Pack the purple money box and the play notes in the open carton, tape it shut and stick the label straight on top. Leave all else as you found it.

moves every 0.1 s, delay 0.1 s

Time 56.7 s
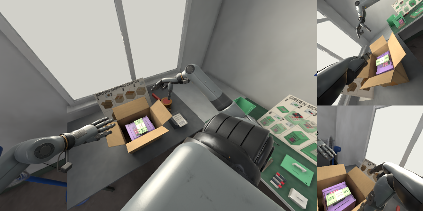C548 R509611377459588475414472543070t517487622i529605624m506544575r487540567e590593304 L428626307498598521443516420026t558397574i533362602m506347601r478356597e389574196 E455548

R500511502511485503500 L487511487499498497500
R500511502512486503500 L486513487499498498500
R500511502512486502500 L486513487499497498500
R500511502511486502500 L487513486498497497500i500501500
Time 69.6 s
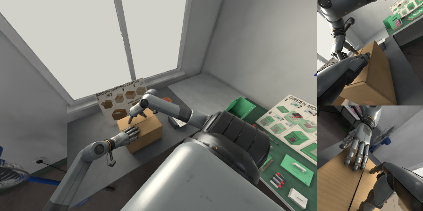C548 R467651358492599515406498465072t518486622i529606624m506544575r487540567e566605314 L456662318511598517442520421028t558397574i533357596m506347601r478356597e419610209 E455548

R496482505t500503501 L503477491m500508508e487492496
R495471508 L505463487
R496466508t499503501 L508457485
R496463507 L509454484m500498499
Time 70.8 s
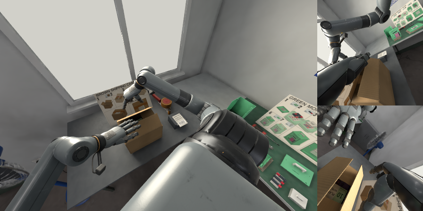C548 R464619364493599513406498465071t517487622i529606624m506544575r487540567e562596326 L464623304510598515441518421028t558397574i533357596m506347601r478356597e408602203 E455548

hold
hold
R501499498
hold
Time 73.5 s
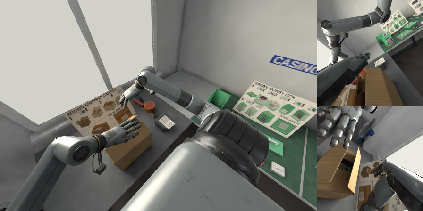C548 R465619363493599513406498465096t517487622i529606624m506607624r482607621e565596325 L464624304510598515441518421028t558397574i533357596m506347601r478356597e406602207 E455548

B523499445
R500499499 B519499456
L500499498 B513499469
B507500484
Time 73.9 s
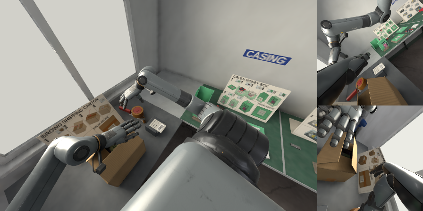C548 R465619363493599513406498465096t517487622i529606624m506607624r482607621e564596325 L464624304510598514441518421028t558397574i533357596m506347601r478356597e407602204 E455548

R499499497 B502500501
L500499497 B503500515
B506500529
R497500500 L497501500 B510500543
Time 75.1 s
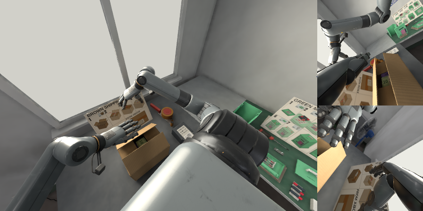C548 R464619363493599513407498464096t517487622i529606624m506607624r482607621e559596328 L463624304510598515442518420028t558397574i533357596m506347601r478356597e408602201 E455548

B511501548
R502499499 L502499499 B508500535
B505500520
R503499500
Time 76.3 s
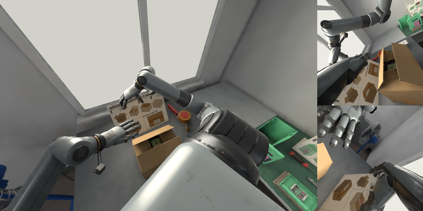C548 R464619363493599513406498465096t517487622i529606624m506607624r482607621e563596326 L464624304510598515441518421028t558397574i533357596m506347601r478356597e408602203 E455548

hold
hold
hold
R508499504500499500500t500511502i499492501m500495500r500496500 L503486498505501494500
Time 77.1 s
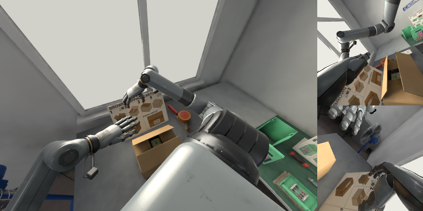C548 R470619366494599512407498463073t517504624i528591624m506596624r483596621e566594325 L465612303527592527445538426028t558397574i533357596m506347601r478356597e410605195 E455548

R518499510499498499500i499494500m500488500r501488500 L490466495514497487500
R519499510499498499500i500495500m500495500r501490500 L485466495514495488500
R519498510499498499500i500498500m500495500r500495500 L481467493513494488500
R520498510499498499500t500503500m500501500r500498500 L477468491513493489500
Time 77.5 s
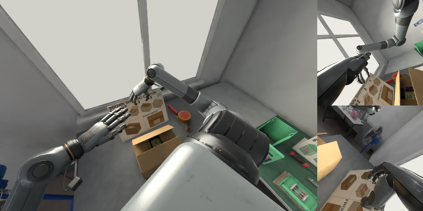C548 R479618371494599511408499460055t517512624i527583625m506584624r484583621e570592325 L461596302542578546459562433028t558397574i533357596m506347601r478356597e417608185 E455548

R520499510t500509499i500495500m500498500r500499500 L474469490513491490500
R519499510499499499500t499500500i500499500 L470472489513489491500
R519499510499498499500t500497500m500497500 L467474487512488491500
R520498511499498499500 L463477484511487492500e531510481
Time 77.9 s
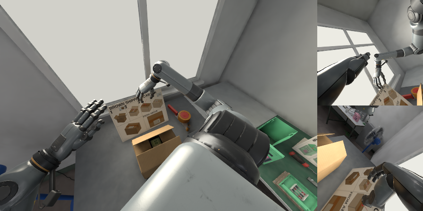C548 R487618375495599509409499458048t517517623i527580625m506583624r484581621e573590325 L449583298544561566478579442028t558397574i533357596m506347601r478356597e426612175 E455548

R520499510499498499500 L461479482510485493500e533509483
R520499510499498499500t500499500 L460482479509484494500
R520498511499498499500 L459485477508484495500
R520498511499498499500 L457488474507483495500
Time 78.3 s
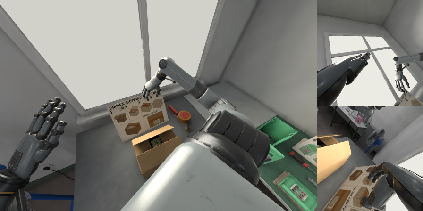C548 R496617380495600508411499455052t517513624i527581625m506581624r484581621e575588325 L431573290533546582498588452028t558397574i533357596m506347601r478356597e439615168 E455548

R520499510499498499500 L456491472506482496500
R519499510499498499500 L457494469504482497500e530501488
R520499510 L459496467503482497500e528500490
R520498511500499499500 L460499466501482497500e526498488
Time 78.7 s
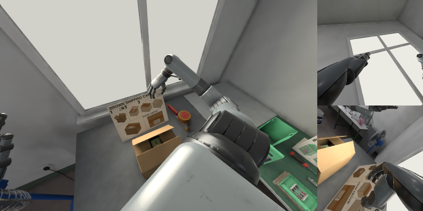C548 R505617384496600506412499452052t517512624i527581625m506581624r484581621e576586325 L412569278512538592515591460028t558397574i533357596m506347601r478356597e452615162 E455548

R519498510499498499500 L462501464500482498500
R519498510499498499500 L463502462499482498500
R519499510499498499500 L465504460498482498500
R519499510499498499500 L468507459496483498500e521491486
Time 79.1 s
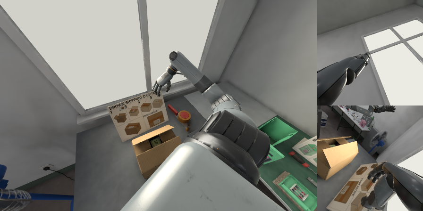C548 R514616388497600505413499450052t517512624i527581625m506581624r484581621e577583326 L394570262489538592528590466028t558397574i533357596m506347601r478356597e461612156 E455548

R519498510499498499500 L470508458495483498500
R520498511499498499500 L472509456494483498500
R520499511500498499500 L475510455493484498500
R520499510500498499500e503488505 L478511454491485499500e518483481
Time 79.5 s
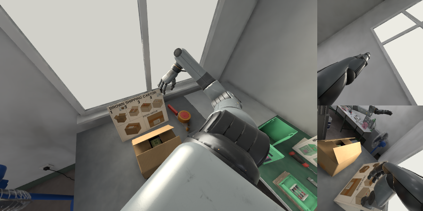C548 R523615393497600503415499447052t517512624i527581625m506581624r484581621e577581328 L380574243468546583539586467028t558397574i533357596m506347601r478356597e470606148 E455548

R520498510499498499500e504483506 L481511454490485498500e518480481
R521498511499498499500e502484506 L484512453489486498500
R521499512499498499500e500485506 L487513452488487497500
R522499511499498499500e500484507 L490514452487487497500
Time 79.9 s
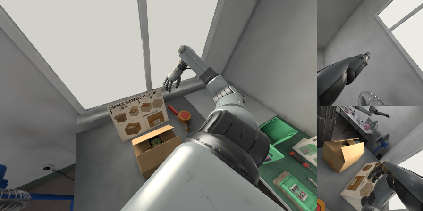C548 R532615397498600502417499445052t517512624i527581625m506581624r484581621e578574331 L372579223453559566549579464028t558397574i533357596m506347601r478356597e478596140 E455548

R522498512499498499500e497486506 L493514452486488497500
R522498512499498499500e494489508 L497514453485489496500e519475489
R521498511e493489508 L500514458485491495500e517488498
R513499507500499499500e496492505 L500509474491495496500e510497502
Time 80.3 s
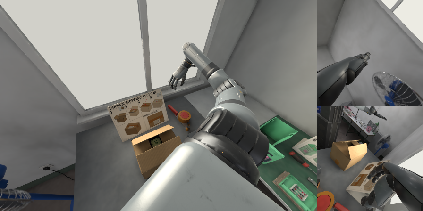C548 R541614402499600500418499442052t517512624i527581625m506581624r484581621e576568334 L369586201447573543560568457028t558397574i533357596m506347601r478356597e486587136 E455548

R504500503 L500503491497498499500
hold
hold
hold
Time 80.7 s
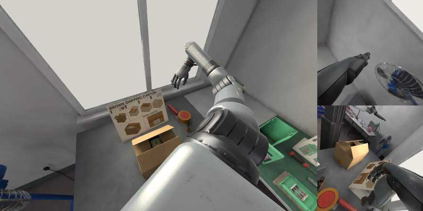C548 R544614403500600500419500442052t517512624i527581625m506581624r484581621e575568335 L369588197447576538562565456028t558397574i533357596m506347601r478356597e487587136 E455548

R500503500e500503500 L500503500e499502498
R500509500e500509500 L500508500e499507498
R500514500e500515500 L500514500e499514499
R500519500e500519500 L500519500e499520500
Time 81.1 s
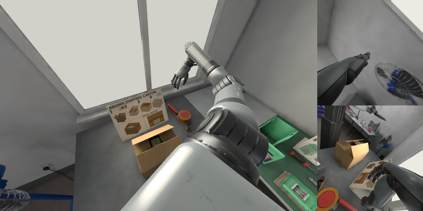C548 R544614404500600500419500442052t517512624i527581625m506581624r484581621e575568335 L369587197447576538562565456028t558397574i533357596m506347601r478356597e487588136 E455548

R500524500e500523500 L500524500e500524501
R500528500e499525500 L500528500e501526503
R500526500e499524500 L500526500e500524502
R500524500e499523500 L500524500e500523501
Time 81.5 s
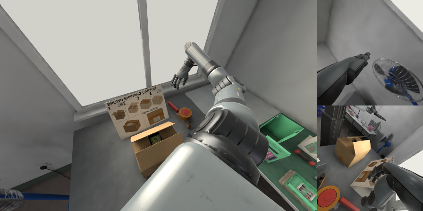C548 R544616403500600500419500442052t517512624i527581625m506581624r484581621e575569335 L369589197447576538562565456028t558397574i533357596m506347601r478356597e487589137 E455548

R500522500e500522500 L500522500e499522500
R500521500e500521500 L500521500e499521499
R500520500e500521500 L500520500e499521499
R500522500e500522500 L500522500e500522500
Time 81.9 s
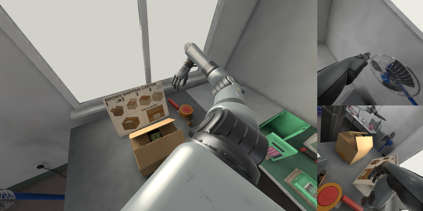C548 R544616404500600500419500442052t517512624i527581625m506581624r484581621e575569335 L369589197447576538562565456028t558397574i533357596m506347601r478356597e487589136 E455548

R500522500e500522500 L500522500e500522500
R500522500e500522500 L500522500e500522500
R500521500e500522500 L500522500e499522500
R500521499e500522500 L500522500e499522500
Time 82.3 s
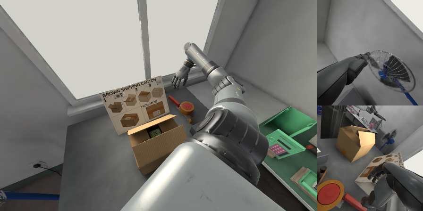C548 R544616404500600500419500442052t517512624i527581625m506581624r484581621e575569335 L369589197447576538562565456028t558397574i533357596m506347601r478356597e487589137 E455548

R500520499e500521500 L500521500e499521500
R500520500e500521500 L500520499e499520500
R500518500e500520500 L500517499e499519498
R500513500e500517500 L500513500e498515496
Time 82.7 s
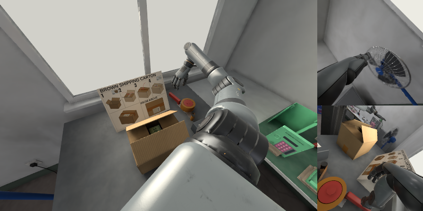C548 R544615403500600500419500442052t517512624i527581625m506581624r484581621e575569335 L369589197447576538562565456028t558397574i533357596m506347601r478356597e487589136 E455548

R500507500 L500507500e498508498
R500502500 Le499503500
hold
hold
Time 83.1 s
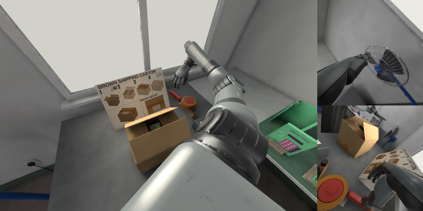C548 R544614404500600500419500442052t517512624i527581625m506581624r484581621e575567335 L369587197447576538562565456028t558397574i533357596m506347601r478356597e487587136 E455548

R500521502
R501542504500501500500
R501550505500502500500
R502548506500502500500
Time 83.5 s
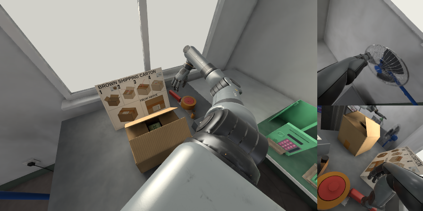C548 R544625405500600500418500443052t517512624i527581625m506581624r484581621e571573336 L369587197447576538562565456028t558397574i533357596m506347601r478356597e487587136 E455548

R501540503
R500531501
R500524500
R500519500
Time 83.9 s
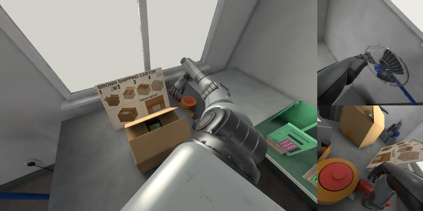C548 R544642405500600499417499444052t517512624i527581625m506581624r484581621e564577337 L369587197447576538562565456028t558397574i533357596m506347601r478356597e487587136 E455548

R500510500
hold
R500500500 L500500500
Rt500503500i500497500m500497500r500497500
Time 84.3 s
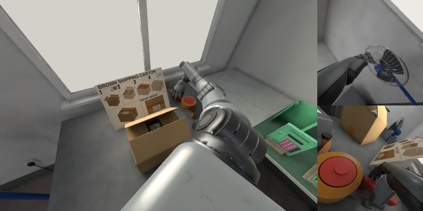C548 R544646405500600500417500444052t517512624i527581625m506581624r484581621e562577338 L369587197447576538562565456028t558397574i533357596m506347601r478356597e487587136 E455548

R500500500t500505500i500495500m500495500r500495500
hold
Rt500504500i500495500m500495500r500495500
Rt500504500i500495500m500495500r500495500
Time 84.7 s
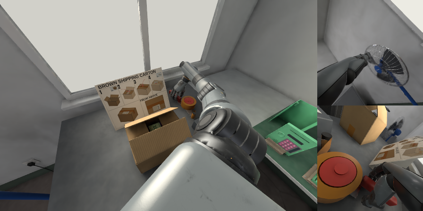C548 R544646405500600500417500444043t517517624i526576625m506576624r485577621e562577338 L369587197447576538562565456028t558397574i533357596m506347601r478356597e487587136 E455548

Rt500504500i500495500m500495500r500495500
Rt500504500i500495500m500495500r500495500
Rt500504500i500495500m500495500r500495500
Rt500504500i500495500m500495500r500495500
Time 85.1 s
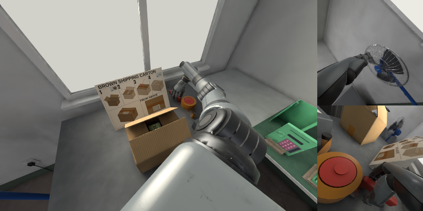C548 R544646405500600500417500444033t517521624i526571625m506571625r485571621e562577338 L369587197447576538562565456028t558397574i533357596m506347601r478356597e487587136 E455548

Rt500504500i500495500m500495500r500495500
Rt500504500i499495500m500495500r500495500
Rt500504500i500501500m500495500r500495500
Rt500505500i500502500m500495500r500494500
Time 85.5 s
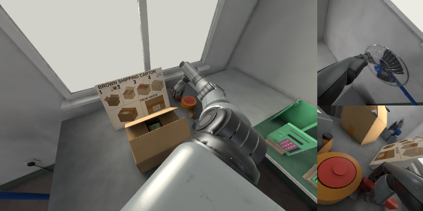C548 R544646405500600500417500444023t517525624i525565625m506565625r486565621e562577338 L369587197447576538562565456028t558397574i533357596m506347601r478356597e487587136 E455548

Rt500505500i500502500m500499500r501494500
Rt500501500i500499500m500499500r500499500
Rt501514496i499491498m500496498r500497499
Rt503528490i499483495m500491496r500494498
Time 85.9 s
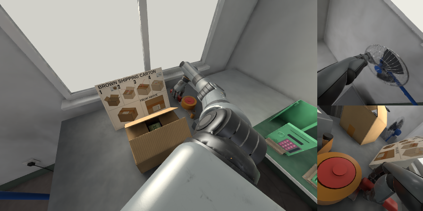C548 R544646405500600500417500444021t517527624i525567625m506563625r486562622e562577338 L369587197447576538562565456028t558397574i533357596m506347601r478356597e487587136 E455548

Rt504537483i498479492m500488495r501493497
Ri499482493m500488495
Rt505536484i498481493m500487495
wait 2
Rt505536483
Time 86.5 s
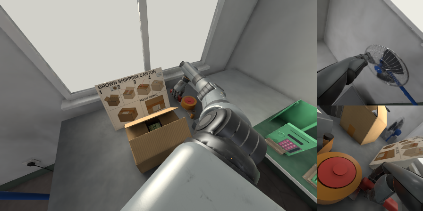C548 R544646405500600500418500443015t517530623i525562624m506562625r486561621e562577338 L369587197447576538562565456028t558397574i533357596m506347601r478356597e487587136 E455548

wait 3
R500500501
hold
hold
R502489498
R503478495
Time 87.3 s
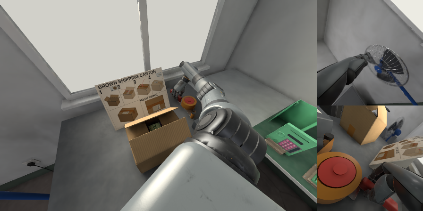C548 R544645405500600500417500444015t517530623i525562624m506562625r486561621e564577337 L369587197447576538562565456028t558397574i533357596m506347601r478356597e487587136 E455548

R505472493
R505470492e523490492
R505469490i498481492r500496499e524487492
R507468488
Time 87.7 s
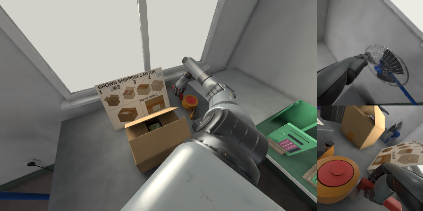C548 R546634403500600501417500444015t518530623i525563625m506561624r486560620e575574333 L369587197447576538562565456028t558397574i533357596m506347601r478356597e487587136 E455548

R510467485
R512467483
R513469480
R513472479
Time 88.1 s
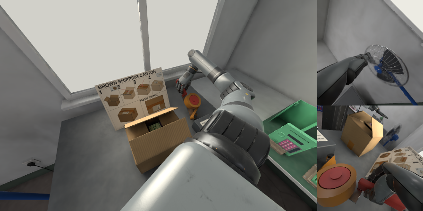C548 R551620396499600501417500444015t518530623i525563625m506561624r486560620e587568326 L369587197447576538562565456028t558397574i533357596m506347601r478356597e487587136 E455548

R514474479
R514473480e520480485
R509466486e514475491
R504459492e507475497
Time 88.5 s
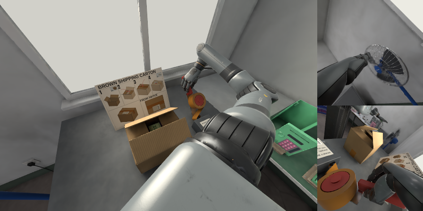C548 R557608388499600501417500444015t518530623i525563625m506561624r486559620e595560319 L369587197447576538562565456028t558397574i533357596m506347601r478356597e487587136 E455548

R501455497e502471502
R500458499e500473503
R500473499
R500490499499500499500
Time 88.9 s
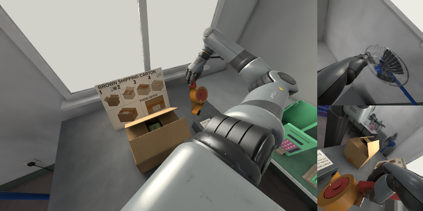C548 R557591387499600501417500444015t517530623i525563625m506562624r487557620e596551319 L369587197447576538562565456028t558397574i533357596m506347601r478356597e487587135 E455548

Ri498480491m500488495r500498500
hold
hold
R500498499499500499500r500498499
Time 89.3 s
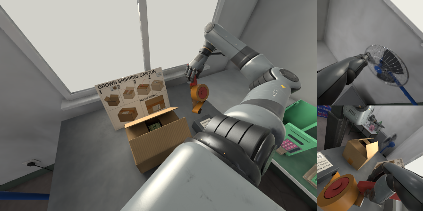C548 R557590386500600500417500444015t517530623i525563624m506562624r487556620e596551319 L369587197447576538562565456028t558397574i533357596m506347601r478356597e486586135 E455548

R500496499e499497502 L500498499e500497500
R500491500e499491501 L500492499e500491500
R500483500e499484501 L500485500e500484500
R499476499e499479501 L500479500e499479499
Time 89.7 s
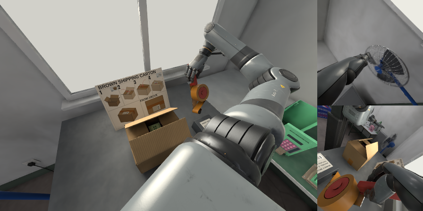C548 R558590387500600500417500444015t517530623i525563624m506562624r487555619e596550319 L369587197447576538562565456028t558397574i533357596m506347601r478356597e487585135 E455548

R499473499e499478501 L500475499e498477497
R500477499e499480501 L500479499e499480499
R500481499e500481500 L500482499e500482501
R500481499e500480500 L499482500e499482501
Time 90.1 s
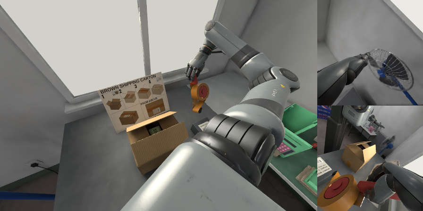C548 R558588387500600500417500444015t517530623i525563624m506562624r487555619e596550320 L369586197448576538562565456028t558397574i533357596m506347601r478356597e486584135 E455548

R500480500e500479501 L499481499e499481500
R499480500e499479501 L500482499e500481500
R499481499e500481501 L500483499e500482501
R500485499e500482500 L500487500e501485504
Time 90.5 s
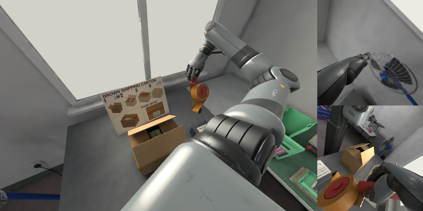C548 R557589387500600500417500444015t517530623i525563624m506562624r487555619e596550319 L369586197447576538562565456028t558397574i533357596m506347601r478356597e486584135 E455548

Re500489500 Le501492504
hold
hold
hold
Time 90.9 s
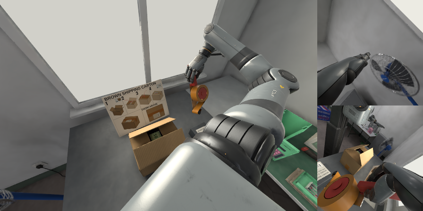C548 R557591387500600500417500444015t517530623i525563624m506562624r487555619e596551319 L369588197447576538562565456028t558397574i533357596m506347601r478356597e487587136 E455548

hold
Rm500489496 B499500498
L500500499 B491500488
B478501471
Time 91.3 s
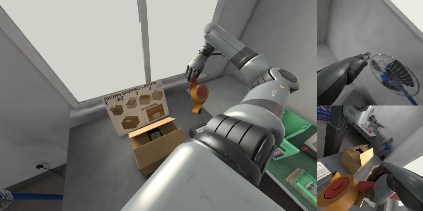C548 R558591386500600500417500444015t517530623i525563624m506562624r487555619e597551318 L369588196448577537562564455028t558397574i533357596m506347601r478356597e488587135 E455548

R504497496 L502499498500500500500 B465502452
B457503440
R507496494 B455503439
B460502447
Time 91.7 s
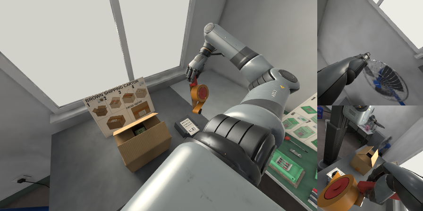C548 R558591386500600500417500444015t517530623i525563624m506562624r487555619e595552319 L368587197447576537562565455028t558397574i533357596m506347601r478356597e485586135 E455548

B469502460
R492499503 B482501478
R493499503 L495502502 B491501499
R494499503 B485500521
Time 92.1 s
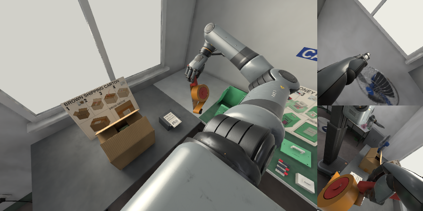C548 R558590387500600500417500444015t517530623i525563624m506562624r487556619e596552320 L369587197447576537562564456028t558397574i533357596m506347601r478356597e486586136 E455548

B470499537
R502496496500499499500 L504499493 B456498549
R505494492 B449498553
B449498553
